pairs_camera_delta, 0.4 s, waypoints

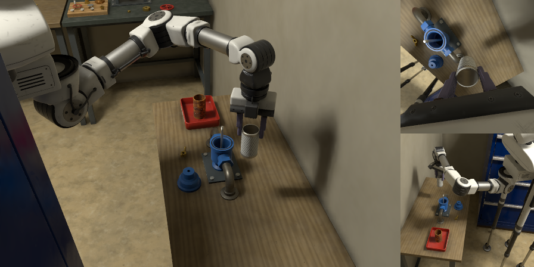R 136 -5 995, 2 78 63, 97 14 -20, 47. Base. Camera 1662, -1 -77 -63

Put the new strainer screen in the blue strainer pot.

position x=-70 y=-86 z=+67 rotation rx=+0.1 ry=-0.3 rz=+0.4 grip=-4 | base forward=+0 left=+0 turn_left=+0.0
